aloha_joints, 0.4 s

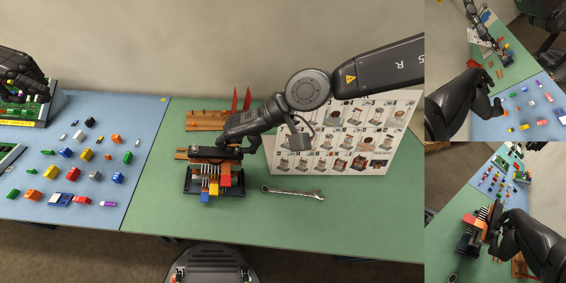R joints 144 31 -143 125 -33 19 140, 356 -62 197, 0 0 -100, 19 98 0, 10, tips 16 29 106, 19 64 107, 7 45 63, -10 43 56, -22 42 51. L joints 130 72 -109 81 135 -98 -73, 404 403 317, 0 0 -100, 0 100 0, 17, tips 17 -25 106, 17 -69 108, 6 -44 74, -10 -40 66, -21 -39 60. Torso joints 261. Base. Head 0 48. Camera 103 2 564, 62 0 -79, 0 -100 0
[2.266, 1.258, -1.905, 1.414, 2.363, -1.713, -1.281, 0.17, 0.017, -0.025, 0.106, 0.017, -0.069, 0.108, 0.006, -0.044, 0.074, -0.010, -0.040, 0.066, -0.021, -0.039, 0.060, 2.509, 0.547, -2.501, 2.180, -0.575, 0.335, 2.452, 0.11, 0.016, 0.029, 0.106, 0.019, 0.064, 0.107, 0.007, 0.045, 0.063, -0.010, 0.043, 0.056, -0.022, 0.042, 0.051, 0.261, 0.000, 0.000, 0.000, 0.000, 0.837]

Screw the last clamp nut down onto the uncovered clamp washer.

[2.266, 1.257, -1.905, 1.413, 2.363, -1.713, -1.281, 0.18, 0.017, -0.025, 0.107, 0.017, -0.069, 0.108, 0.006, -0.044, 0.074, -0.010, -0.040, 0.066, -0.021, -0.039, 0.060, 2.243, 0.621, -2.217, 1.982, -0.568, 0.774, 2.010, 0.10, 0.016, 0.029, 0.106, 0.019, 0.064, 0.106, 0.007, 0.044, 0.063, -0.010, 0.043, 0.056, -0.021, 0.041, 0.051, 0.261, 0.000, 0.000, 0.000, 0.002, 0.837]
